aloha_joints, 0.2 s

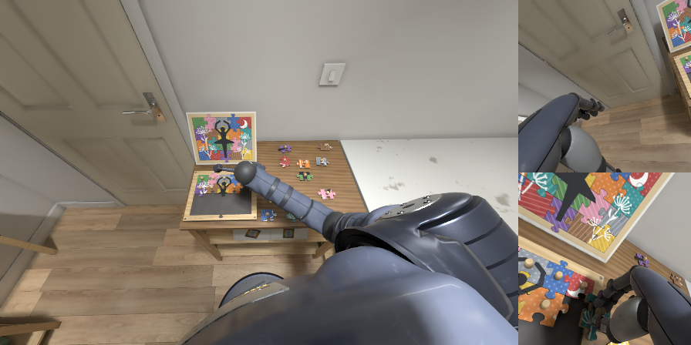R joints 15 16 -33 103 -11 -95 67, 505 -184 64, -3 1 -100, 79 -61 -3, 7, tips 15 34 124, 24 56 125, 6 57 125, -9 40 64, -21 39 58. L joints 48 117 -36 143 89 -55 42, 351 356 385, 0 0 -100, -100 0 0, 96, tips 15 12 123, 21 -106 124, 4 -106 125, -13 -107 122, -28 -104 102. Torso joints 795. Base. Head -26 54. Camera 116 -32 697, 53 -26 -81, -44 -90 0
[0.839, 2.042, -0.632, 2.489, 1.549, -0.961, 0.729, 1.00, 0.015, 0.012, 0.123, 0.021, -0.106, 0.124, 0.004, -0.106, 0.125, -0.013, -0.107, 0.122, -0.028, -0.104, 0.102, 0.267, 0.288, -0.576, 1.801, -0.199, -1.654, 1.175, 0.08, 0.015, 0.034, 0.124, 0.024, 0.056, 0.125, 0.006, 0.057, 0.125, -0.009, 0.040, 0.064, -0.021, 0.039, 0.058, 0.795, 0.000, 0.000, 0.000, -0.451, 0.943]

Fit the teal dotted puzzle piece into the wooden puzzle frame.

[0.839, 2.042, -0.629, 2.491, 1.550, -0.963, 0.731, 1.00, 0.015, 0.012, 0.123, 0.021, -0.106, 0.124, 0.004, -0.106, 0.125, -0.013, -0.107, 0.122, -0.028, -0.104, 0.102, 0.289, 0.232, -0.605, 1.735, -0.230, -1.639, 1.194, 0.05, 0.015, 0.036, 0.124, 0.024, 0.055, 0.125, 0.006, 0.056, 0.125, -0.010, 0.040, 0.064, -0.021, 0.039, 0.058, 0.795, 0.000, 0.000, 0.000, -0.451, 0.942]
